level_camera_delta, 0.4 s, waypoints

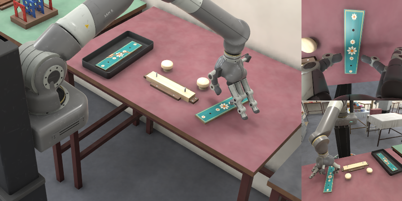R 308 1138 1431, 0 100 0, 61 0 -79, 51, tips 0 -38 160, 30 123 159, 0 36 163, -30 124 157. Base. Camera 1988, 2 63 78, 100 -3 0

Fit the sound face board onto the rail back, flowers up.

R502539499500500500501t500500500i500503497m500500500r500500499 B500500500
